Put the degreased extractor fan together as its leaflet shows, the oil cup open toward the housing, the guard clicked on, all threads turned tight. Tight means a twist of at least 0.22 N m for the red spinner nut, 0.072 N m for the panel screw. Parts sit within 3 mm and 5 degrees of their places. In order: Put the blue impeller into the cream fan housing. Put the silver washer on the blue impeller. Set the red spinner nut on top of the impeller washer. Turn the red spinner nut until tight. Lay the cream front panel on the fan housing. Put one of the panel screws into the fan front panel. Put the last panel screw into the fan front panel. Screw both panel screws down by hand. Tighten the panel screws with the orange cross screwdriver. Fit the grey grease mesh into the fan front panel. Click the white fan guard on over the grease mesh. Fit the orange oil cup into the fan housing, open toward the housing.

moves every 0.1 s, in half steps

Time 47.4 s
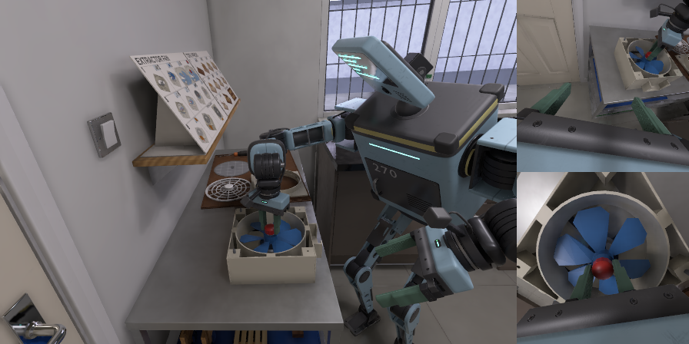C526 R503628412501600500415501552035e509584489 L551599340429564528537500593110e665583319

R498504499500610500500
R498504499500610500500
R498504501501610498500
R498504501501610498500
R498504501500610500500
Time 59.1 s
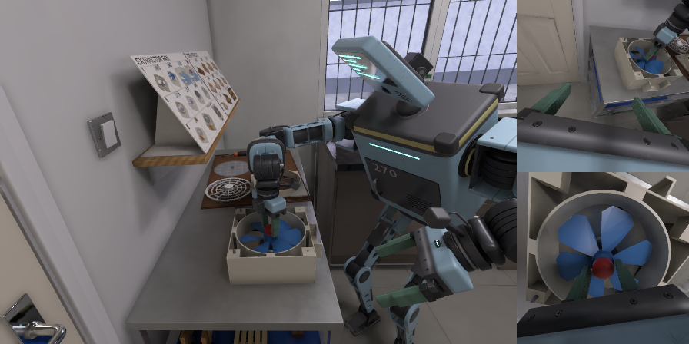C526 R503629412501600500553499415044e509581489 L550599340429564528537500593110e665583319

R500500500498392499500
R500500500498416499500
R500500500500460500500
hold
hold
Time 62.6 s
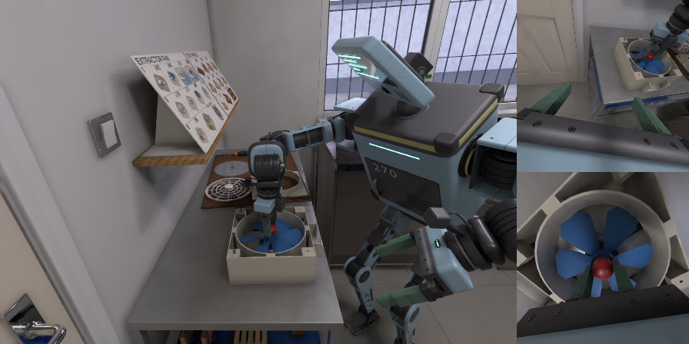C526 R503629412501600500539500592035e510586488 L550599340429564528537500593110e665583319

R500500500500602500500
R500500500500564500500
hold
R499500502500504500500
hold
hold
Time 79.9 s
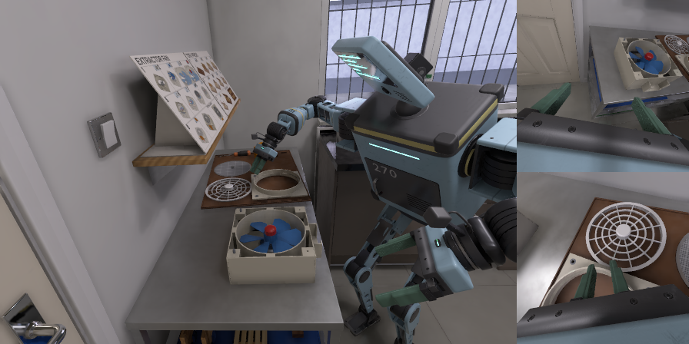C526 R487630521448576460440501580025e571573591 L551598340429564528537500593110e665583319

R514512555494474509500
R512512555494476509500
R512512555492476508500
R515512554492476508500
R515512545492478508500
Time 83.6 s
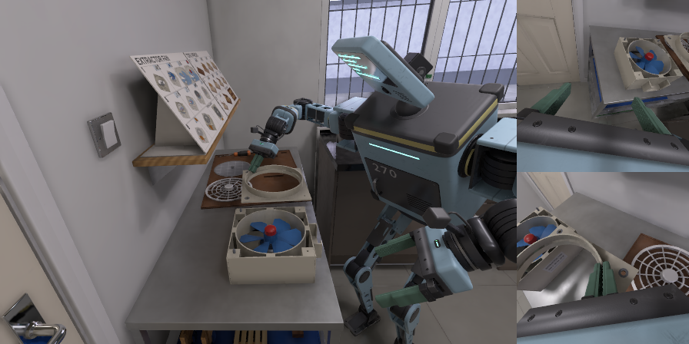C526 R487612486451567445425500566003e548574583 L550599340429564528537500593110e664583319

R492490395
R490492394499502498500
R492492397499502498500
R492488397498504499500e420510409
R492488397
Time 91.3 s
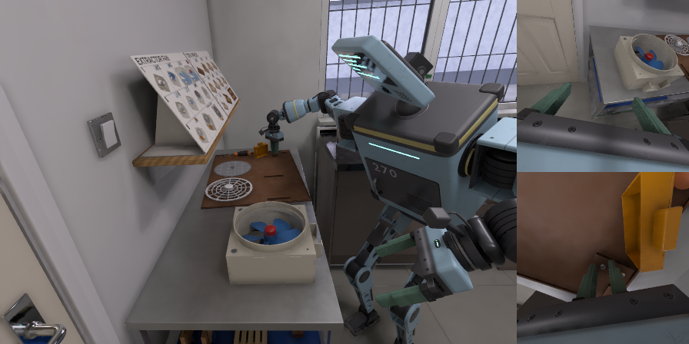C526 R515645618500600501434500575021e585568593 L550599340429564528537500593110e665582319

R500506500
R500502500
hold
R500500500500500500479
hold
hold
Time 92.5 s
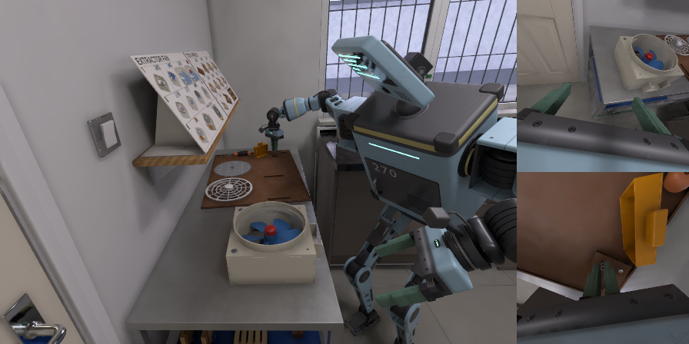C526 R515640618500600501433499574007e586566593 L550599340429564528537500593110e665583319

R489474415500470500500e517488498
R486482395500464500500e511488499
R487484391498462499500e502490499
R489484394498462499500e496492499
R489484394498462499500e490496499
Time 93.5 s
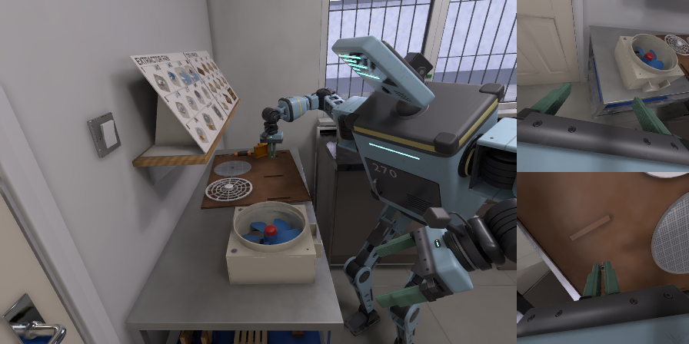C526 R510630562500600501401500515007e580564592 L550599340429564528537500593110e665583319

R495482393500462500500
R497484394498462499500
R497482394498462499500
R497482394500462500500e423524480
R499482392500462500500e414530471
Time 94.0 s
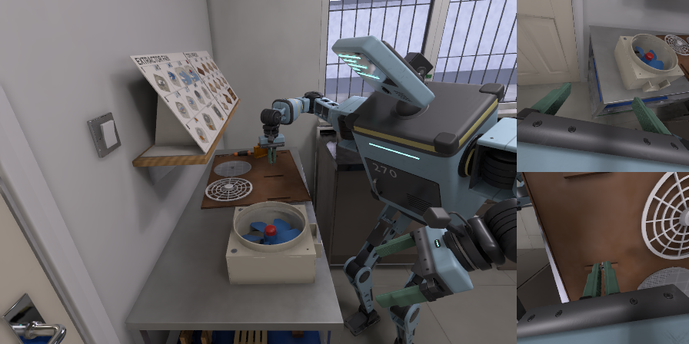C526 R509625533500600500402500479007e563568589 L550599340429564528537500593110e665583319

R499482392500462500500
R501482395501464498500
R501484393499464498500
R501482393498462499500
R503482393500462500500
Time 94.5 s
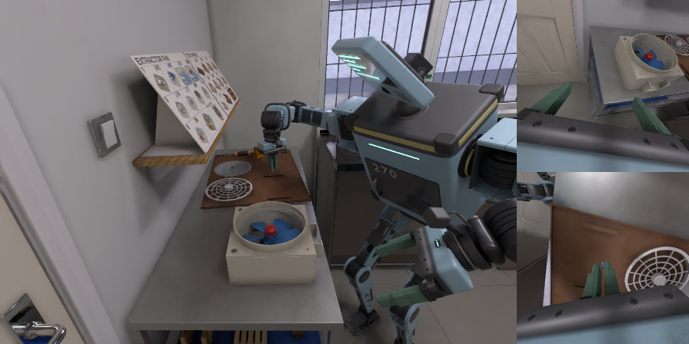C526 R509620504500600500416500446007e537576575 L550599340429564528537500593110e664583319

R503482393500462500500e411520413
R503482393498462499500
R503480393498462499500
R505482394500462500500
R505482394500462500500e445494395
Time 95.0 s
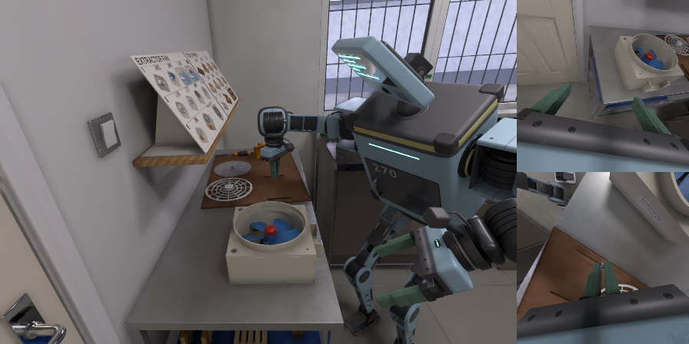C526 R510615475501600500440501420007e516581549 L550599340429564528537500593110e664583319

R507482394500462500500e456476400
R507482394498462499500e466462402
R505482394498462499500e474464402
R505482394499464502500e481462398
R507482392499464502500e488468396
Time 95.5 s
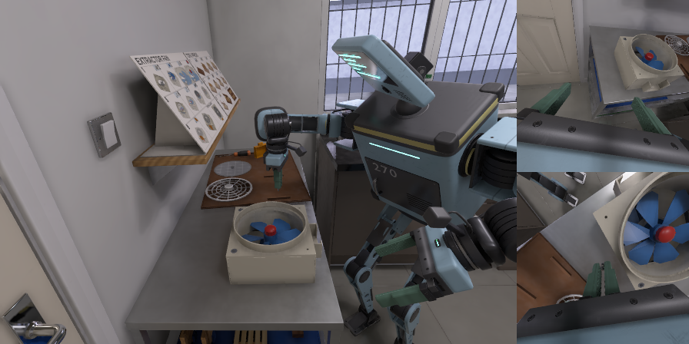C526 R512610449501600500469501405007e507572521 L550598340429564528537500593110e665582319

R507484394498462499500e495478400
R507484394498462499500
R509486395500462500500
R511488393500462500500
R511490393498462501500
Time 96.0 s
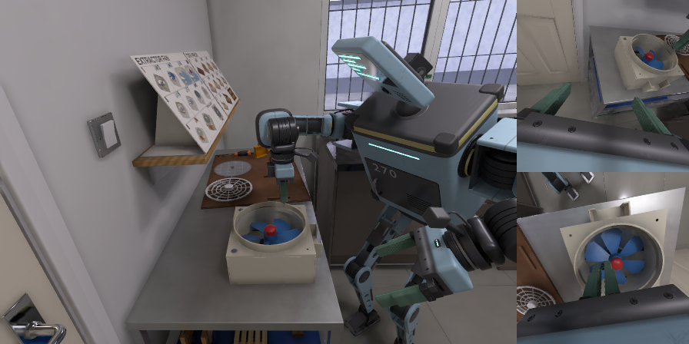C526 R514606417501600501508501400007e508567492 L550599340429564528537500593110e664583319

R513492394498462501500
R517498397500462500500
R523512403500462500500
R533530414498462501500
R545556446498460501500
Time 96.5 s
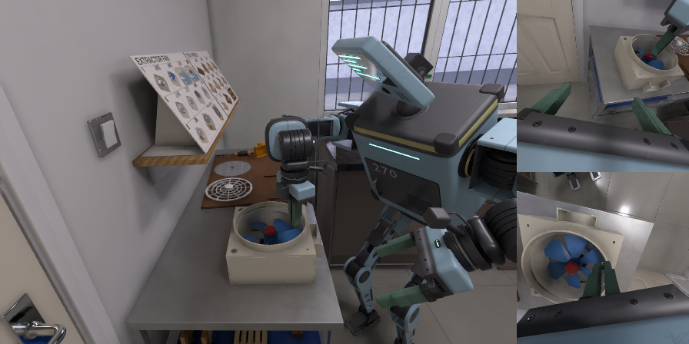C526 R521608390501600501543500410007e519567466 L550599340429564528537500593110e664583319

R550572476498462499500
R533552494498478499500
R511518499500494500500
hold
hold
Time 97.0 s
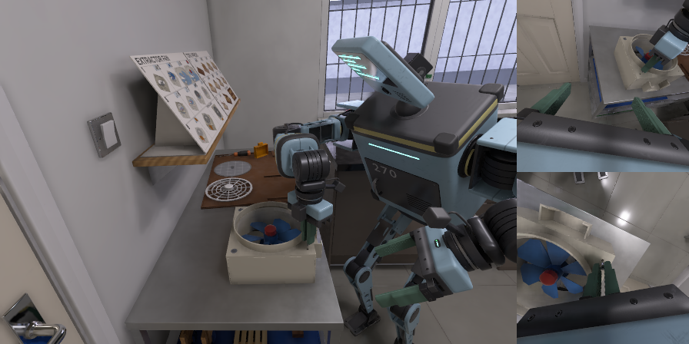C526 R528618387501600500558500418007e520572463 L550599340429564528537500593110e664583319

R500506500
R499512502
R499514502
R498514499
R500514500
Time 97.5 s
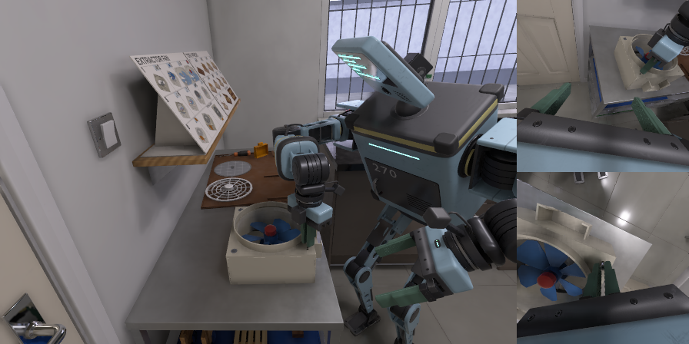C526 R528620387501600500558500418007e520573464 L550599340429564528537500593110e665583319

R500512500
R500508500
hold
R500500500
hold
R500500500
R500504500
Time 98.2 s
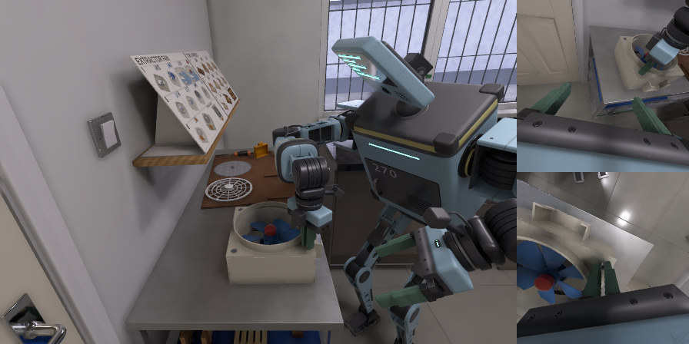C526 R528622387501600500558500418007e520574464 L550599340429564528537500593110e665583319

R500508500
R500510500
R499510502500506500500
R499506502500546500500
R499504502500588500500
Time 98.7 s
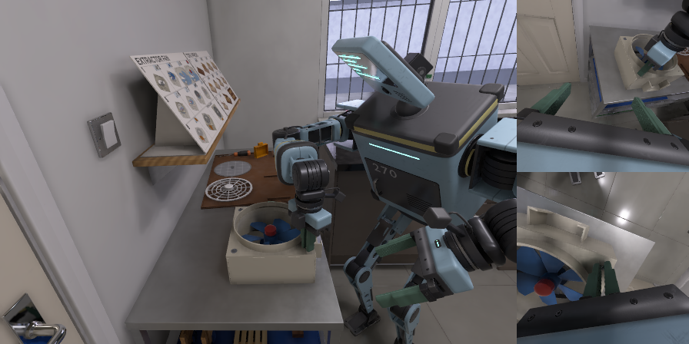C526 R528624387501600500546500411007e520575464 L551599340429564528537500593110e665583319

R499502502500608500500
R499502502500612500500
R499502502500612500500
R500502500500612500500
R500502500501612498500
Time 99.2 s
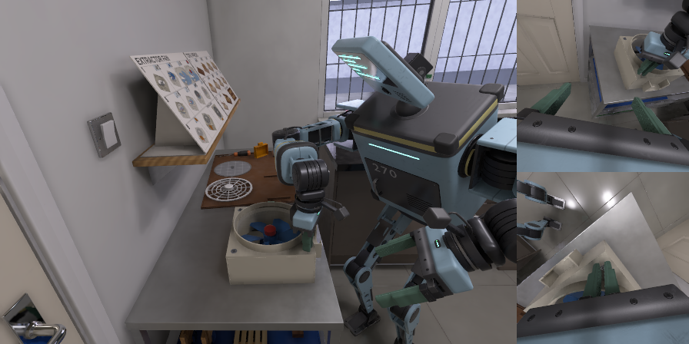C526 R528624387501600500448500415007e520576464 L550599340429564528537500593110e664583319

R500502500500612500500
R500502500500612500500
R500502500500610500500
R500502500500610500500
R500502500500612500500
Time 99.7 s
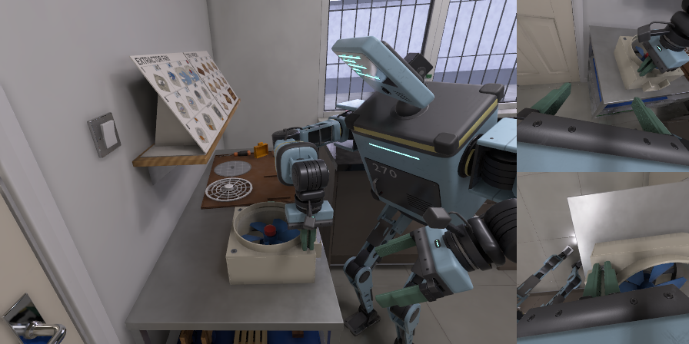C526 R528624387501600500400501491007e520577464 L550599340429564528537500593110e664583319

R500502500500612500500e500496500
R500502500500604500500
R500502500500566500500
hold
hold
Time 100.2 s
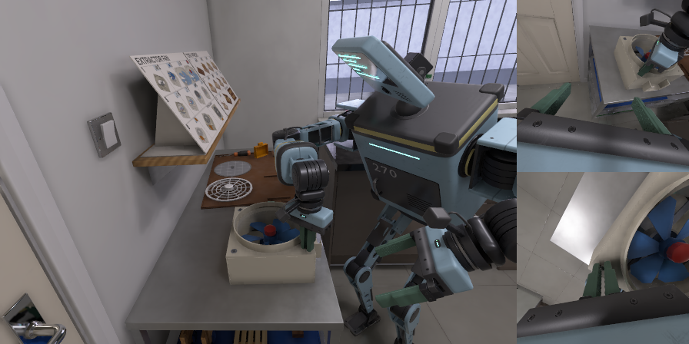C526 R527624387500600500425500566007e520576464 L550599340429564528537500593110e665583319

hold
R502502501501500498512
hold
R500500500500498500500
hold
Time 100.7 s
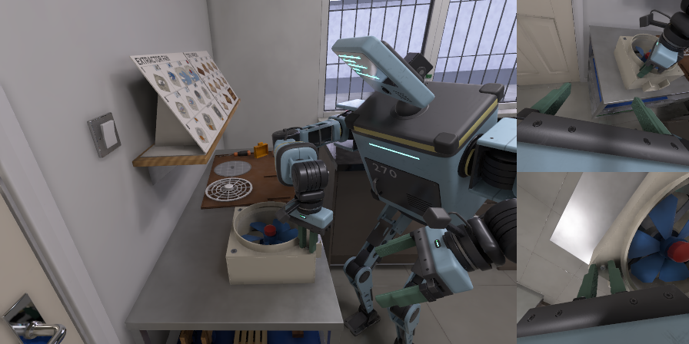C526 R528625387501600500426501567019e520577464 L550599340429564528537500593110e665583319

R500482500
R499454502
R499440520
R497448551500502500500
R496464580
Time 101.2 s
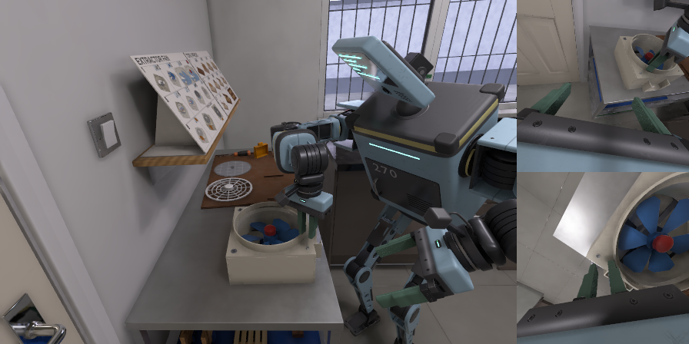C526 R528615390501600500425501566019e517571468 L551599340429564528537500593110e665583319

R496478596
R494486604500502500500e461476601
R495490606e467476601
R495488606e476486601
R495490606502502499500e482498601
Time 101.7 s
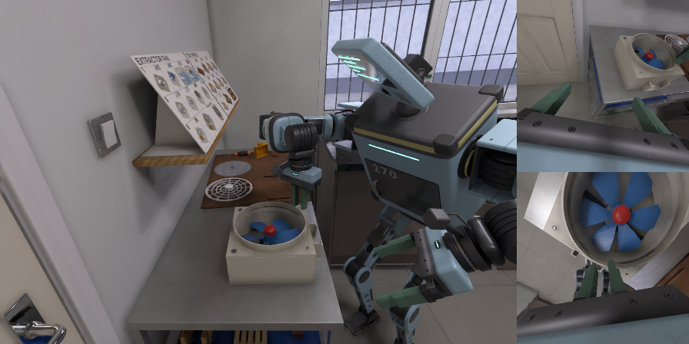C526 R526610420500600500426500568019e508568494 L551599340429565528537500593110e664583319

R495484606
R496494609502502499500
R495486606
R495486606501502498500
R495486606
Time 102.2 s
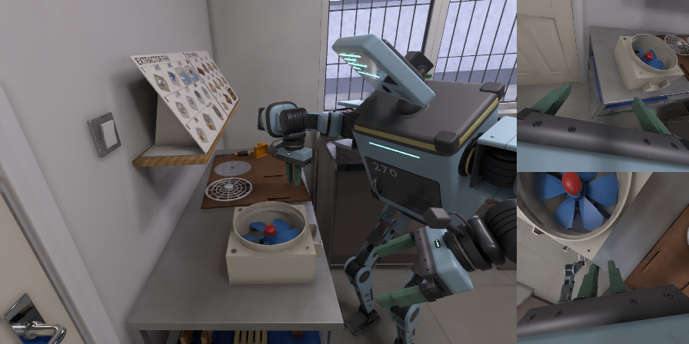C526 R524606448501600499428501569019e507568522 L550599340429564528537500593110e665582319

R495488606502502501500
R494488604502502501500
R494488604
R495488606501502498500
R495488606
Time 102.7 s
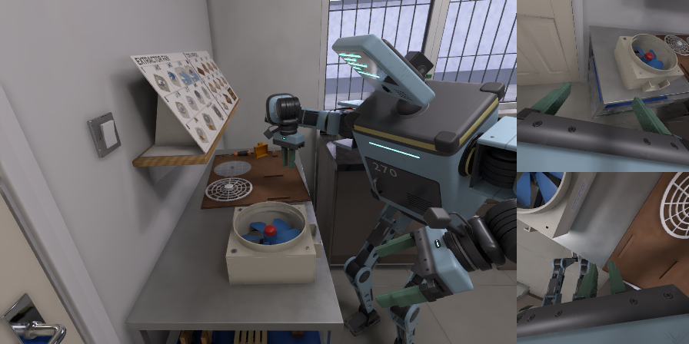C526 R523603477501600499429501570019e517570551 L550599340429564528537500593110e665582319

R495488604502502501500
R495490604502502501500
R495492604
R495494606500502500500
R494496608e593514572
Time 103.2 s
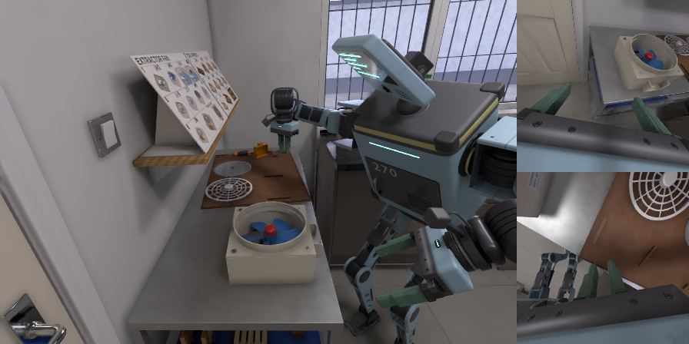C526 R521600506500600499430501571019e539572576 L550599340429564528537500593110e665582319

R495500606502502501500e594516560
R495502604e592518551
R495504606501502498500e598506544
R495508606501502498500e602488537
R495510606502502501500e604472529
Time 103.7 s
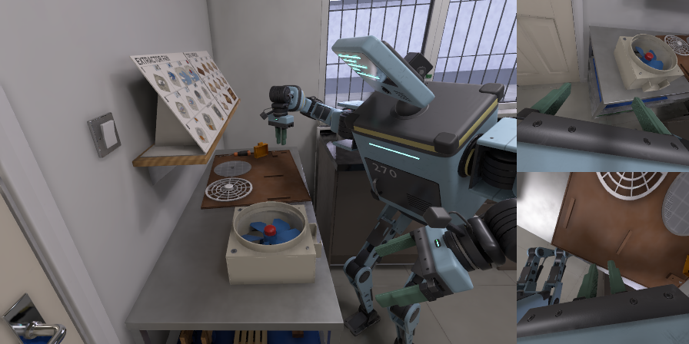C526 R520601535501600499431501573019e566574590 L550598340429564528537500593110e665583319

R494512604502502501503e598458520
R494516604e591448509
R494522602502502501500e578458504
R494524602e560480501
R494530602e545498501
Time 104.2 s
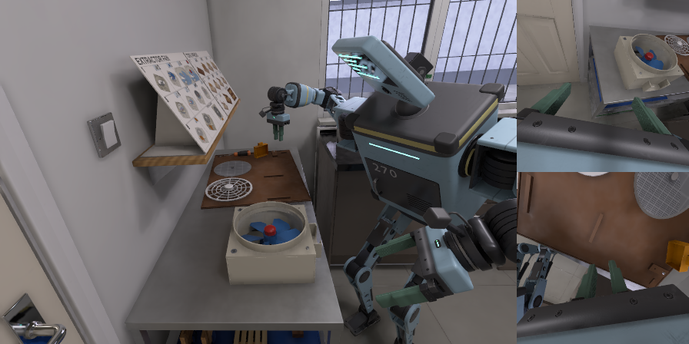C526 R518606563501600500433501574022e588564593 L550599340429564528537500593110e665583319

R495534600500502500500
R496538596
R496544594502502501500
R496548594e512514501
R495550592500502500500e499518502
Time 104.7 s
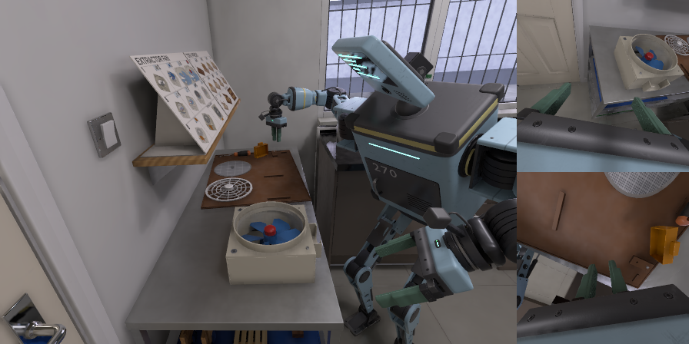C526 R517617589501600500434501575022e594565593 L550599340429564528537500593110e665583319

R495552592e493516502
R495554590502502501500e491516502
R495554590
R493552589499502502500
R493552589499502502500
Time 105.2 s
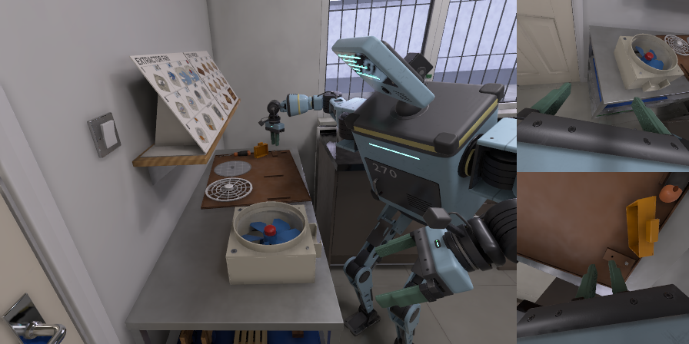C526 R516631614501600499435501576022e590569593 L550599340429564528537500593110e665583319

R493554589e461528500
R494542569502502501500
R496520532
hold
hold
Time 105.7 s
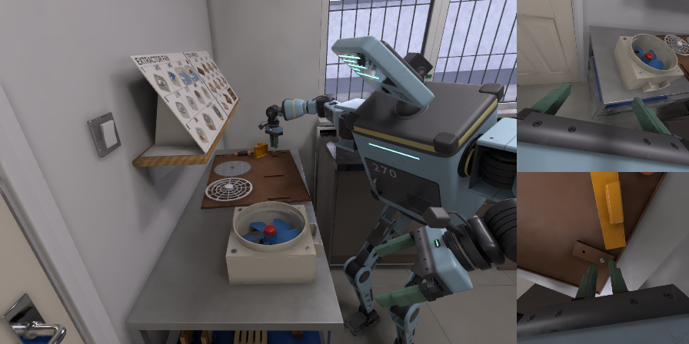C526 R515640629500600500436500577022e583574593 L550599340429564528537500593110e665583319

hold
hold
R498518499
R496534499
R496532499
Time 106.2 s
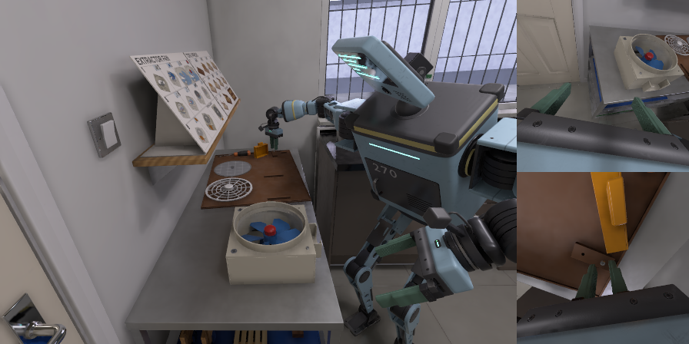C526 R515643628500600500436500577022e582575593 L550599340429564528537500593110e665583319

R498518499
R500506500
hold
R500500500500500500477
hold
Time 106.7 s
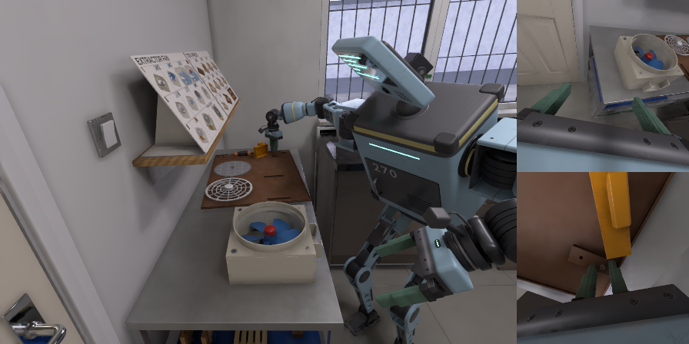C526 R514646628500600500436500577022e582575593 L550599340429564528537500593110e665583319

hold
hold
hold
hold
R500480500 L491498512498478491460
R500458500 L481494524496456484460
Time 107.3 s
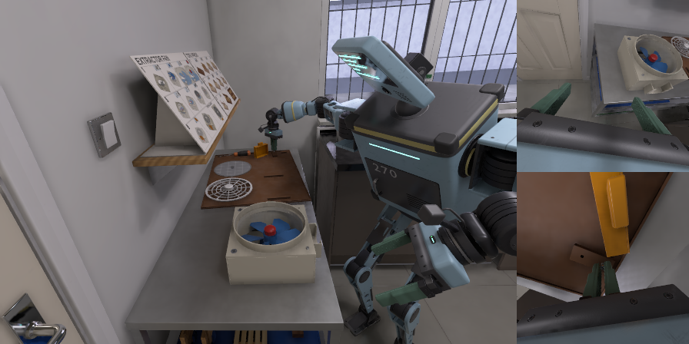C526 R514644628500600500436500577007e582574593 L550599341429566523531499595110e663582319

R499452489500494500500 L478490529496446482460
R495458455498478499500e520490501 L477490531497440479460
R491462423500462500500e525492500 L476492535500434477460e386486507
R487464408500454500500e521488499 L477500540504428476460e371484518
R488462404501452498500e515490500 L478512544509426475467
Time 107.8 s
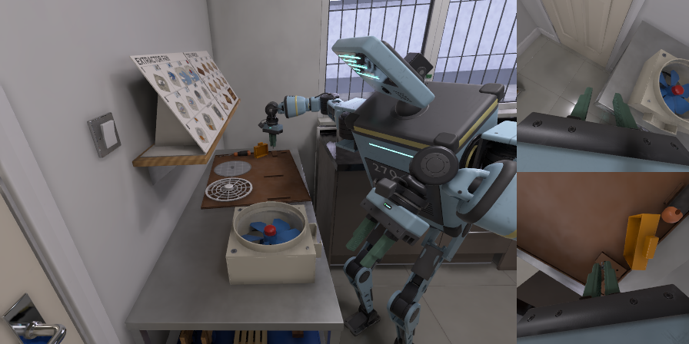C526 R512631611500600501417500555007e587571593 L543597351445581481467500594031e638578320

R487460401499450498500 L478520544510424476500
R487462401498450499500 L481532542514424477500e387478545
R487464399498450499500 L484540543518426480500e409456547
R489464400498452499500 L487540542519426482500e428440545
R491466399498452499500 L484538543520424487500e441442543
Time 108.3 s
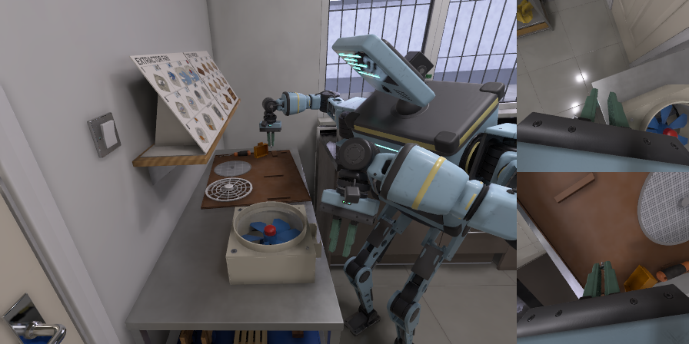C526 R509621585500600500401500512007e586568593 L538606363481593467414501551020e610568332

R492470397500450500500 L483540547523424490500e445456544
R492474397500450500500 L481534551524426494500e450480541
R494476397498452499500 L476526554525426498500e455502538
R496482396499452498500 L475528556527426501500
R499484394500452500500 L472522559528426503500
